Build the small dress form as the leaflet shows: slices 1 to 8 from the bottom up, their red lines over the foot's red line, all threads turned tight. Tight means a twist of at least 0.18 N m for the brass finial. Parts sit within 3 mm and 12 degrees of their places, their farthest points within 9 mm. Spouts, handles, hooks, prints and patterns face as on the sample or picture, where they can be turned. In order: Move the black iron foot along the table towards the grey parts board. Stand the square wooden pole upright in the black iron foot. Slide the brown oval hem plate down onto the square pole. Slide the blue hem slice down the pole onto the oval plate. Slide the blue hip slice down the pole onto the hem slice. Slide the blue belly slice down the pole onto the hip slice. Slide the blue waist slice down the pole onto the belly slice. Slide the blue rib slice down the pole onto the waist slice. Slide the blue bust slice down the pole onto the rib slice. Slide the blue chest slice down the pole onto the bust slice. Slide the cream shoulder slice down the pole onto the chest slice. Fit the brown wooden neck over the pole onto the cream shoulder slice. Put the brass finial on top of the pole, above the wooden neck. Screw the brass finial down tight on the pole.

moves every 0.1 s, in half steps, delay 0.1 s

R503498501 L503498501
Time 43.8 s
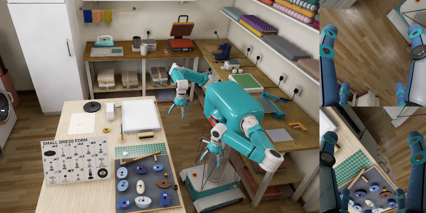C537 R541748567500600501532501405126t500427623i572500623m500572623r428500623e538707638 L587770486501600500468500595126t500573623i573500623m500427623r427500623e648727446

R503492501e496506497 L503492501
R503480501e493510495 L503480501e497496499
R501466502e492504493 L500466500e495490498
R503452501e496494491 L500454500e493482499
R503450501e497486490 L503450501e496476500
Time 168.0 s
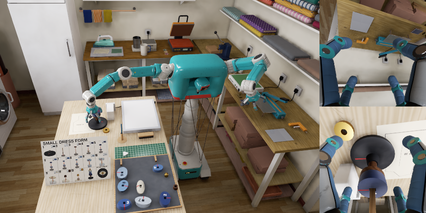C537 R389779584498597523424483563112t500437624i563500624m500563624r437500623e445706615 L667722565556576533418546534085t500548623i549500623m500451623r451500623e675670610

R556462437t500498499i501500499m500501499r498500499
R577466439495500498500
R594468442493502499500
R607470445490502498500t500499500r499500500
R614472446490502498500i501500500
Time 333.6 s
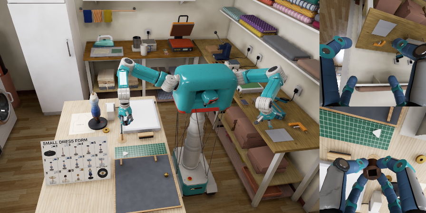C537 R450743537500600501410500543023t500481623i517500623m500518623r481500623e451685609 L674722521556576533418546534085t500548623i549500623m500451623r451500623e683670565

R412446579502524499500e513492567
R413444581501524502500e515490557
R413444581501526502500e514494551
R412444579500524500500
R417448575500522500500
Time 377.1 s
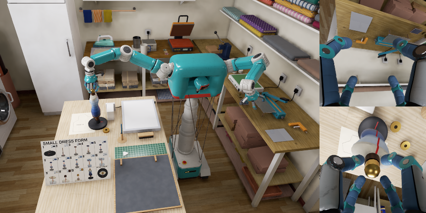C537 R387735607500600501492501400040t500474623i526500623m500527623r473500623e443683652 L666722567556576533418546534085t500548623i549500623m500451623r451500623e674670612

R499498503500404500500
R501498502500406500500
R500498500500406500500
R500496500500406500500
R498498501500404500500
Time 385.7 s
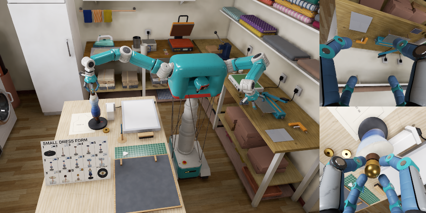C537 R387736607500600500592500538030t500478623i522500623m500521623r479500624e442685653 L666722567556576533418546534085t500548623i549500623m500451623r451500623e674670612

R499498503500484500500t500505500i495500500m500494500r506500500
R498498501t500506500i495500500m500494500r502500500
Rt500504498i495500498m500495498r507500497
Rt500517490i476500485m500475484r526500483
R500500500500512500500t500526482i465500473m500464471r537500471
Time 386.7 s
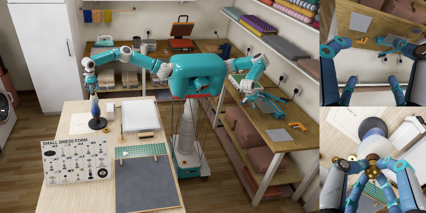C537 R387736607500600501600500492018t500484622i516500622m500515623r485500623e442685653 L666722567556576533418546534085t500548623i549500623m500451623r451500623e674670612

R501502502500596500500
R500502500499596498500t500527481i463500469m500463468r538500468
R500502500499596498500t500530477i460500463m500460462r541500462
R498502501499596498500t500531476i459500461m500459460r542500460
R500500500502596499500
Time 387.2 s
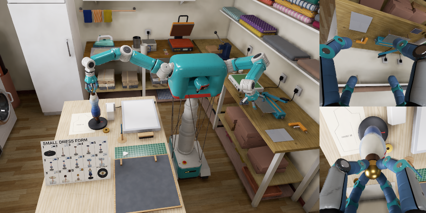C537 R387736607499600500557500418018t500484622i516500622m500515622r485500622e443684653 L666722567556576533418546534085t500548623i549500623m500451623r451500623e674670612

R500500500502596499500
R500502500499596498500t500528479i462500467m500461465r539500465
R499502503499596498500t500530477i460500463m500459461r541500461
R499502503499596498500i459500462m500459460
R498500501500596500500
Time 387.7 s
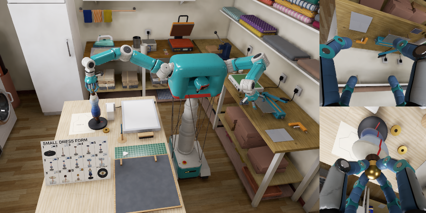C537 R387736607500600501473500404017t500484622i516500622m500515622r485500622e443683652 L666722567556576533418546534085t500548623i549500623m500451623r451500623e674670612

R500500500500596500500
R500502500499596498500
R500502500499596498500t500529478i461500464m500460462r540500463
R500502500499596498500t500530477i460500462m500459460r541500461
R500502500499596498500
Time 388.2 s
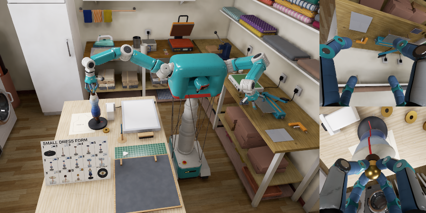C537 R387736607500600501408500460017t500484622i516500622m500515622r485500622e444681652 L666722567556576533418546534085t500548623i549500623m500451623r451500623e674670612

R498502501500598500500
R498500501500596500500
R498500501499596498500
R498502501499596498500
R500502500500596500500
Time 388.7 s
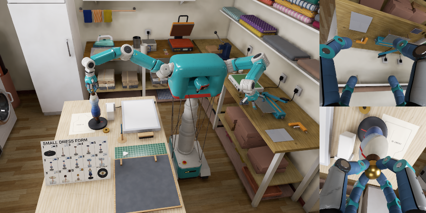C537 R387736607500600501411500546017t500484622i516500622m500515622r485500622e444681650 L666722567556576533418546534085t500548623i549500623m500451623r451500623e674670612

R500502500500596500500
R500500500500594500500
R498502501500594500500
R498502501500596500500
R498502501500596500500
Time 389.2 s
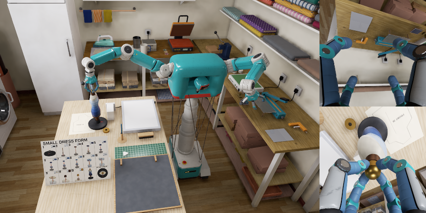C537 R387736607500600501479499598017t500484622i516500622m500515622r485500622e445679650 L666722567556576533418546534085t500548623i549500623m500451623r451500623e674670612

R498502501500596500500
R498500501500584500500t500524484i466501474m500465472r535501473
R498500501498520501500t500509495i486500493m500486493r514500493
R499500503498448501500t500499500i501500500m500501500r499500500
R499502503501412502500t500498500i502500500m500502500r498500500
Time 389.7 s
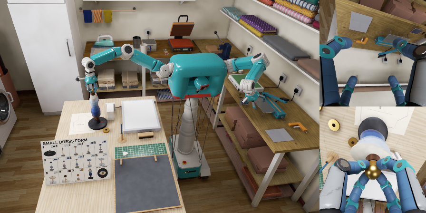C537 R387736607500600500529500596019t500483622i517500622m500516623r484500623e445679650 L666722567556576533418546534085t500548623i549500623m500451623r451500623e674670612

R500502500501404502500t500498500i502500500m500502500r498500500
R500502500500402500500t500497500i503500500m500503500r497500500
R500500500500402500500t500492500i507500500m500509500r491500500
R500498500500404500500i508500500m500509500
R499494503501404502500t500496500i505500500m500506500r494500500
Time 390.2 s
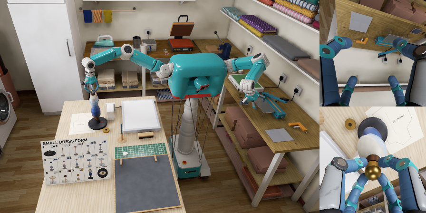C537 R387737607500600500446500584033t500476623i523500623m500523623r477500623e444680650 L666722567556576533418546534085t500548623i549500623m500451623r451500623e674670612

R499492503500404500500r498500500
R499492503500406500500
R500494500500406500500
R500496500498406501500
R501498502500406500500
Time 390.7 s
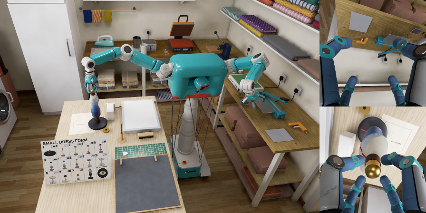C537 R387736607500600501401500513039t500474623i526500623m500527623r474500623e444681651 L666722567556576533418546534085t500548623i549500623m500451623r451500623e674670612

R501498502501406502500
R500498500501406502500
R499496503500406500500
R499496503500406500500
R499498503500404500500
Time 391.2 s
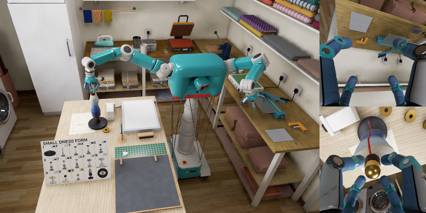C537 R387736607500600501426500432039t500474623i526500623m500527623r474500623e443682652 L666722567556576533418546534085t500548623i549500623m500451623r451500623e674670612

R500498500500404500500
R500498500500406500500
R501498502500406500500
R501498502500406500500
R499498503498406501500
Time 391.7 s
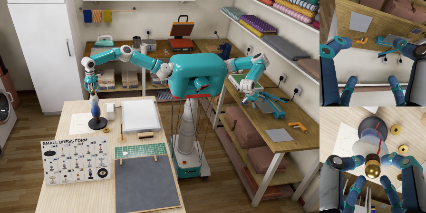C537 R387736607500600501504501400039t500474623i526500623m500527623r474500623e443683653 L666722567556576533418546534085t500548623i549500623m500451623r451500623e674670612

R498498501498406501500
R500496500501406502500
R500498500501404502500
R501498502500406500500
R499498503500406500500
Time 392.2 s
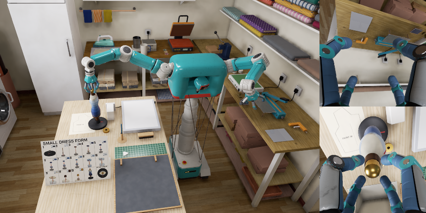C537 R387736607500600501579501439039t500474623i526500623m500527623r474500623e442684653 L666722567556576533418546534085t500548623i549500623m500451623r451500623e674670612

R499498503500406500500
R500498500498406501500
R500498500499406503500t500501500i499500500m500498500r502500500
R501496502501424502500t500504500i496500500m500495500r505500500
R501498502500448500500
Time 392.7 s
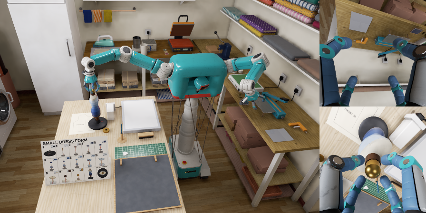C537 R387736607499600500598501519038t500474623i526500623m500526623r475500623e442685654 L666722567556576533418546534085t500548623i549500623m500451623r451500623e674670612

R500498500500462500500t500504500i496500500m500495500r505500500
R500498500500466500500t500504500i496500500m500495500r505500500
R500498500500478500500i496500500m500495500r505500500
R499498503500492500500t500504500i496500500m500495500r505500500
R499498503t500504500i496500500m500495500r505500500
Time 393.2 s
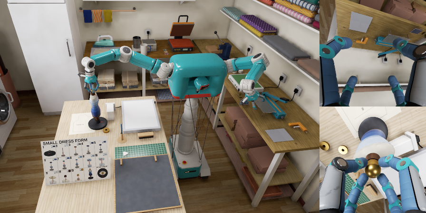C537 R387736607500600501588500547025t500480623i520500623m500519623r482500623e442686653 L666722567556576533418546534085t500548623i549500623m500451623r451500623e674670612

Rt500502501i496500501m500499500r501500500
R501498502500502500500t500509495i486500493m500485492r515500492
R501500502500532500500t500521486i469500478m500468477r532500477
R498500501500570500500t500531475i459500461m500458460r542500460
R498496501500592500500t500526482i464500470m500463469r537500469
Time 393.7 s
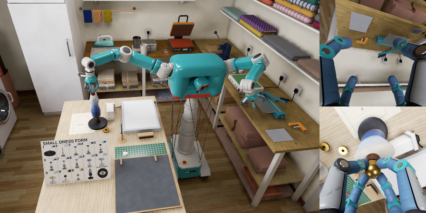C537 R387737607500600501594500533018t500484622i516500622m500516622r485500622e442685653 L666722567556576533418546534085t500548623i549500623m500451623r451500623e674670612

R501496502500596500500t500521487i470500478m500469477r532500477
R501498502500596500500
R501500502500596500500
R501500502500596500500
R499502503500596500500
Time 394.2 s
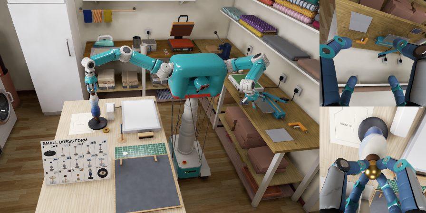C537 R387737607500600501585501448018t500484622i516500622m500515622r485500622e442684653 L666722567556576533418546534085t500548623i549500623m500451623r451500623e674670612

R498502501500596500500t500524484i466500474m500465473r535500472
R498502501500596500500t500526481i463500469m500462468r538500467
R500502500500596500500t500529478i461500464m500460463r540500462
R500502500500596500500
R500500500499594498500
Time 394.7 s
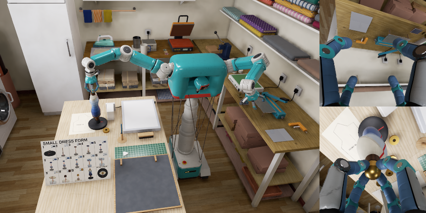C537 R387737607499600501514501401017t500484621i516500621m500515622r485500622e443683653 L666722567556576533418546534085t500548623i549500623m500451623r451500623e674670612

R500502500499596498500
R498502501500596500500t500527480i463500468m500462467r538500466
R499502503500596500500t500523484i467500474m500466473r534500473
R501502502499596498500t500525482i464500470m500463469r537500469
R501500502499596498500t500528478i461500464m500460463r540500463
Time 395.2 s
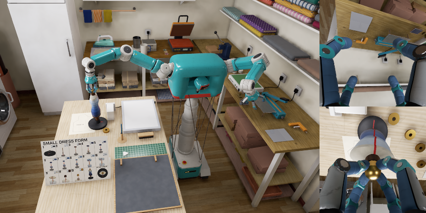C537 R387737607499600501433500426017t500484621i516500621m500515622r485500622e443682652 L666722567556576533418546534085t500548623i549500623m500451623r451500623e674670612

R498502501502596499500r540500462
R498502501500596500500
R500502500500596500500t500526481i464500469m500463468r537500468
R500500500499596498500t500528478i461500464m500460463r540500463
R500502500499598498500
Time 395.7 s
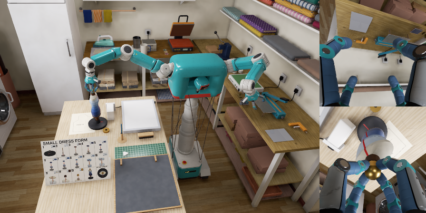C537 R387737607499600501400499505017t500485621i516500621m500515622r485500622e444681651 L666722567556576533418546534085t500548623i549500623m500451623r451500623e674670612

R498502501500598500500
R499502503500596500500
R498502501499582498500
R498500501500558500500
R498498501500498500500
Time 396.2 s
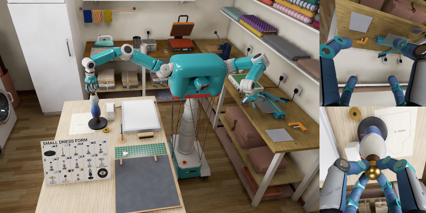C537 R387737607500600501434499575017t500485621i516500621m500515622r485500622e444680650 L666722567556576533418546534085t500548623i549500623m500451623r451500623e674670612

hold
hold
hold
hold
hold
R501500502500510500500
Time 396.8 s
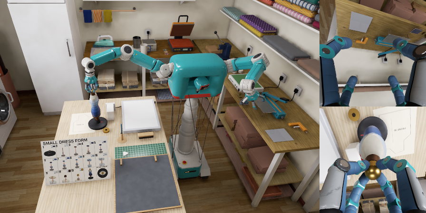C537 R387737607500600501430499571017t500485621i516500621m500515622r485500622e444680650 L666722567556576533418546534085t500548623i549500623m500451623r451500623e674670612

R501500502500526500500
R500500500500536500500
R498502501498540501500
R498502501498542501500
R499502503500542500500
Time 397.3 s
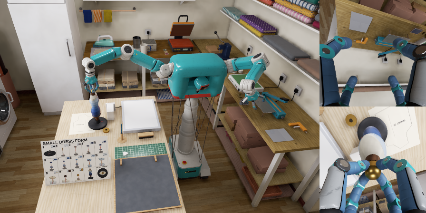C537 R387737607499600501455499589017t500485621i516500621m500515622r485500622e445680650 L666722567556576533418546534085t500548623i549500623m500451623r451500623e674670612

R498502501500542500500
R498502501500540500500
R498502501500540500500
R498500501500542500500
R498502501500534500500
